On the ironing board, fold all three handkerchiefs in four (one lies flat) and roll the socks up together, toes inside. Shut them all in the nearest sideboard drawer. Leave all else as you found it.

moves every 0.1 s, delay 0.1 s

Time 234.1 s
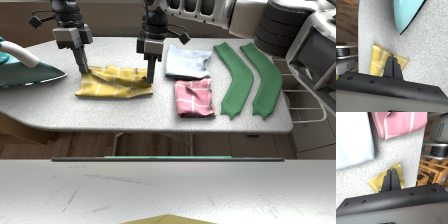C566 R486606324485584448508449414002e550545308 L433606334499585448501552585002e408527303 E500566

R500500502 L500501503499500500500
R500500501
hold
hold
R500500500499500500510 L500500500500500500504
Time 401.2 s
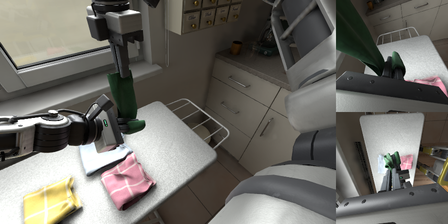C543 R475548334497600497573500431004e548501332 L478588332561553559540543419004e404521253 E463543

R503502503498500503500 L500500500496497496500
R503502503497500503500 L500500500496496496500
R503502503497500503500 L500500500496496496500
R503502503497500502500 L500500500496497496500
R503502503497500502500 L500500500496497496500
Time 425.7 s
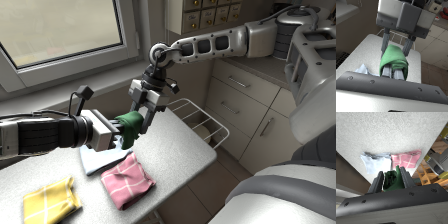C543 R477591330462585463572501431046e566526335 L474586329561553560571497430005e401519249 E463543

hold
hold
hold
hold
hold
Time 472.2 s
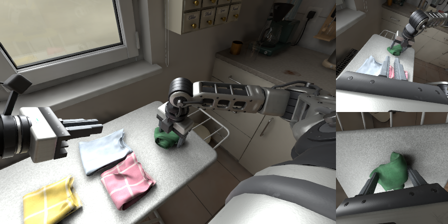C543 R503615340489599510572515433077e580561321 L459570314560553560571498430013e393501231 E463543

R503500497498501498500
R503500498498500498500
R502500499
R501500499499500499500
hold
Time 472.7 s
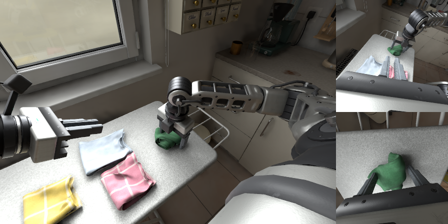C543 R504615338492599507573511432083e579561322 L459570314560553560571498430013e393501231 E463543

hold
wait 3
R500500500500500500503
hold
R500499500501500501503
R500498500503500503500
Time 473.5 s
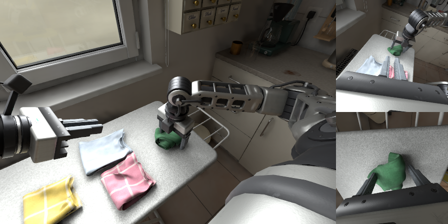C543 R504615338493599507573510432086e579561322 L459570314560553560571498430013e393501231 E463543

R500497500504500504504
R500497500505500505500
R500496500506500506504
R500496501506500507500
R500496500505500507504
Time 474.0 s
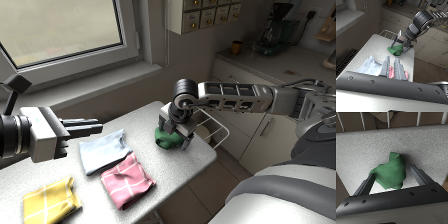C543 R504614338485598515571521433097e584559320 L459570314560553560571498430013e393501231 E463543

R500495500505500506500
R500495500506500506503
R500496500505500505500
R500497500504500505500
R500498500503500504500
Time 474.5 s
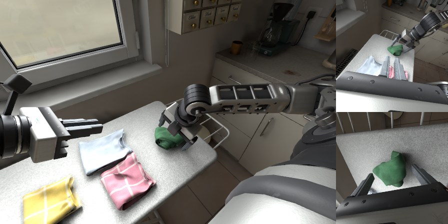C543 R504612338475594524568535436104e590554318 L459570314560553560571498430013e393501231 E463543

R500498500502500502500
R500499500
hold
hold
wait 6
L499500499499501501500
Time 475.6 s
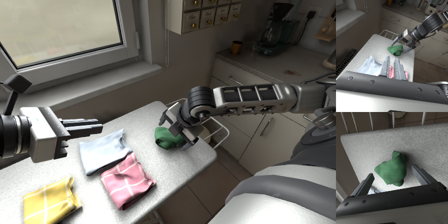C543 R504611338471592528567540437104e591552317 L459570314560553560571498430013e393501231 E463543

R500499500 L498500496498501502504
R500497500499500499500 L496499493497502504500
R500496500498499498503 L494500489495502505504
R499495500497499497500 L492500487493503507500
R499494500497499497500 L491500485492504508504
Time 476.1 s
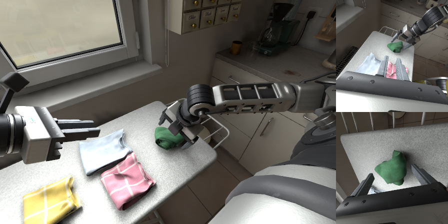C543 R504610338472592526568538437107e591552317 L458570311559558556570498428021e398494231 E463543

R500495500497499497500 L490499484493504508500
R499496500498499497500 L490500484493503508504e516479495
R499496500498499497500 L490500484492503508500e508487492
R499497500497499497503 L490500484492504509504e505491492
R499498500497499497500 L490500484492504509500e504492492
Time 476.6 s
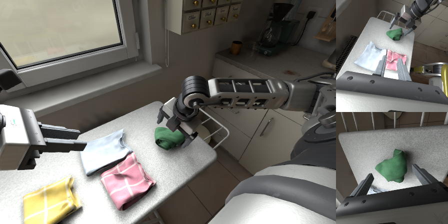C543 R503607338477595521571531437107e588554319 L452570303552573543565498424029e408481229 E463543

R499499500497499497500 L490500484493503509503e504492492
R499500500497498496500 L490501483493502508500e504492492
R498500499497496496500 L490501483494501508500e504493492
R497499499497496496500 L489502483494501508500e503494492
R497500499497496496500 L490503483494501508505e503494493
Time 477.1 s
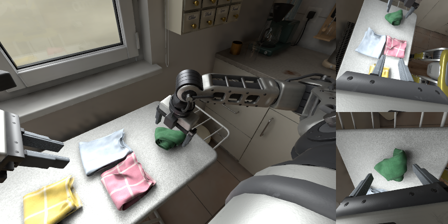C543 R503607338482597515575523438110e584556321 L447570294542586531562498421036e410477224 E463543

R496500500498496496500 L490504483494500509500e503495494
R497500500498496496500 L490504483494500509503e503496494
R497500500497496496500 L490504483494501508500e503496495
R496500499497496496500 L490504483494501508500e502496496
R497500500497496496500 L490505483494501508500e502497497
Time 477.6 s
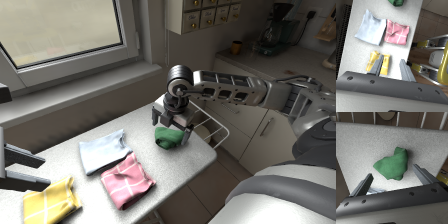C543 R501606338489599508581514443110e578559324 L441572285528594521561499421044e411474220 E463543

R497500500497496496500 L490505483494501508505e502498497
R498500500497496496500 L489505483494501508500e502498498
R499501499498496496500 L489505483494501508503e502498499
R500502500498497497500 L489505483494500509500e502499500
R499504500498499498500 L490506484494500508500e502500501
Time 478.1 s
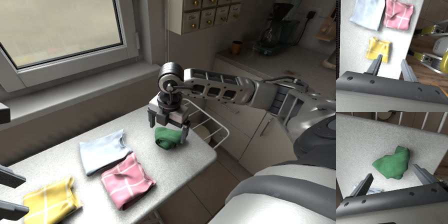C543 R500607338496600503586505449110e573561326 L435575275514599510560500420052e412473219 E463543

R500506500499500498500 L491505486494500507500e501500502
R500507500499500498500 L492505488495500506503e500501502
R500506500 L494504491496500504500e500501502
R500504500 L497502494498500503500e500500501
L498501497e500500501
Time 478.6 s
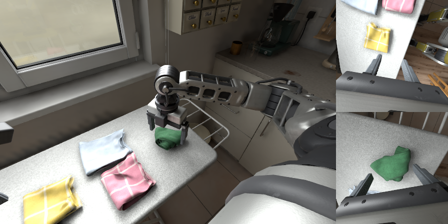C543 R500609338499600500586501450110e571562326 L431577268502600500560499420055e412473219 E463543

hold
hold
hold
R500501500
R500503500
R499506500500500499500
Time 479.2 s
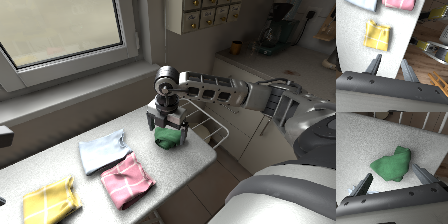C543 R500610338499600500586501450110e571563326 L430578268500600500560500420055e412473219 E463543

R498508500
R498508501
R499509501
R499509500
R498508500
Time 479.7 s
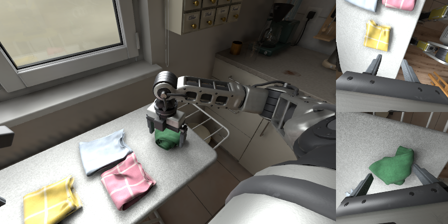C543 R499614338500600500586500450110e570564325 L430578268500600500560500420055e412473219 E463543

R499506500
R499504500
hold
hold
R500500500
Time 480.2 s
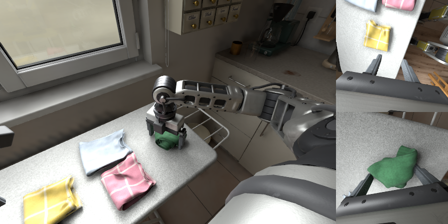C543 R498617338500600500586500450110e569565325 L430578268500600500560500420055e412473219 E463543

hold
hold
hold
R500500500500500500492
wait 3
R500500500500500500492
R501500500
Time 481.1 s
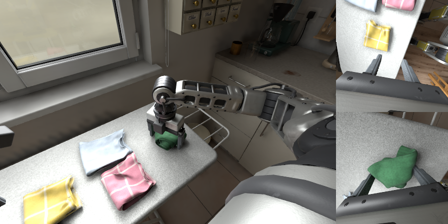C543 R498617338500600500586500450102e569565325 L430578268500600500560500420055e412473219 E463543

hold
hold
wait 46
R500500500500500500491
hold
hold
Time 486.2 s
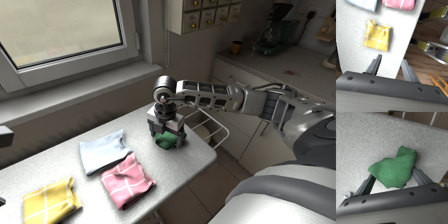C543 R499617338500600500586500450094e569565325 L430578268500600500560500420055e412473219 E463543

hold
R500501500500500500492
hold
R501500499
hold
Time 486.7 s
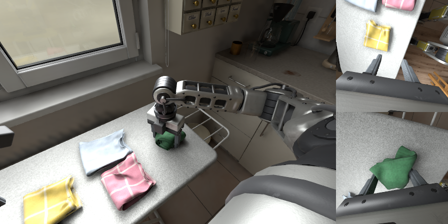C543 R499617338500600500586500450077e569565325 L430578268500600500560500420055e412473219 E463543

R500500500
R500500500500500500492
hold
hold
hold
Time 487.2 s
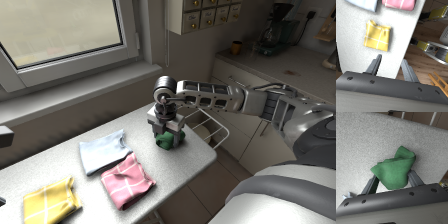C543 R499617338500600500586500450069e570565325 L430578268500600500560500420055e412473219 E463543

R500500500500500500492
hold
hold
hold
R500500500500500500492
hold
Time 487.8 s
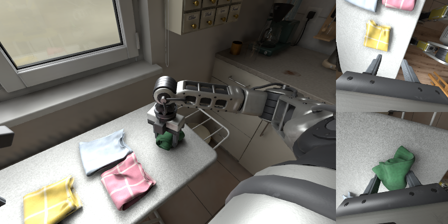C543 R499617338500600500586500450061e570565325 L430578268500600500560500420055e412473219 E463543

R501500500500500500492
R501499500
R500498500500500500491
R500498500
R500498500500500500492
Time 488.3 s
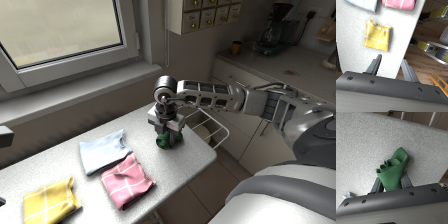C543 R499617338500600500586500450037e570565325 L430578268500600500560500420055e412473219 E463543

R501497500
R501497499500500500494
R500497499
R500498500
hold
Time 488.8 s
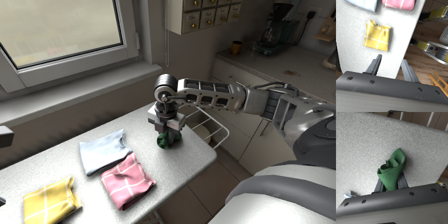C543 R499615338500600500586500450024e570564325 L430578268500600500560500420055e412473219 E463543

R501499500500500500497
hold
hold
R500500500
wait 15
R500497500
R500494500
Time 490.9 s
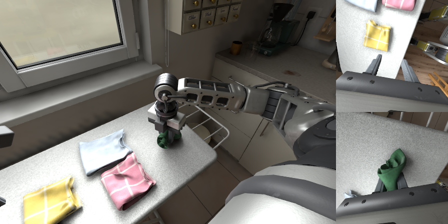C543 R499615338500600500586500450023e570564325 L430578268500600500560500420055e412473219 E463543

R500489501
R499484501
R499480500
R500479499
R500478500
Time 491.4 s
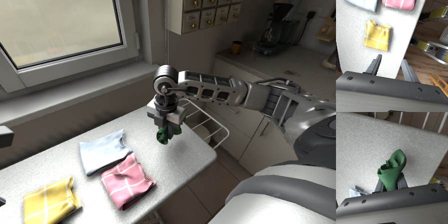C543 R499608338500600500586500450023e570562326 L430578268500600500560500420055e412473219 E463543

R500479500
R499480499500503499500
R498481497500506499500e496489507
R496481495500507500500e497484508
R496481493500507500500e498485507
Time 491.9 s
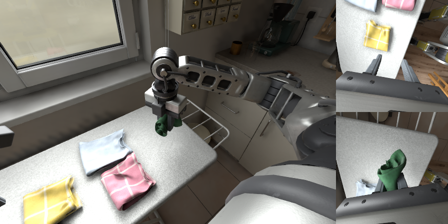C543 R499597337501600500584500446023e568558329 L430578268500600500560500420055e412473219 E463543

R495481491499507500500e495486507
R494482489499507500500e494486507
R493483487500507500500e492488506
R492483485500507500500e490488506
R491484484500507500500e489486507
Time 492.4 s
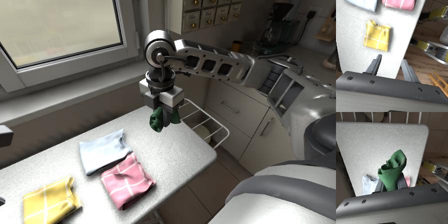C543 R496587332500600500576500435022e565550333 L430578268500600500560500420055e412473219 E463543

R490484483500506500500e488485507 L500500500
R490486483500506500500e487487506
R492488485499505500500e489486505
R494492490499504500500e494487504
R496495494e495493502
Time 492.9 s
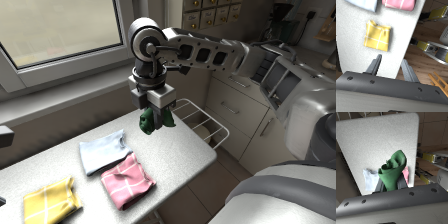C543 R491579323501600500568500427022e559543336 L430578268500600500560500420055e412473219 E463543

R498498497500501500500e498497501
hold
R500500500
hold
E502500
E519502
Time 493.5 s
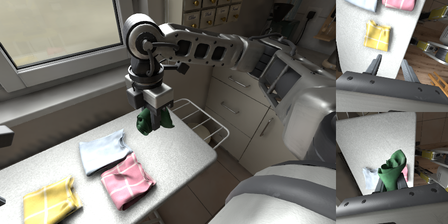C543 R490578322501600500567499425022e558541337 L430578268500600500560500420055e412473219 E463543

E548504
E582506
E606508
E613508
E600508
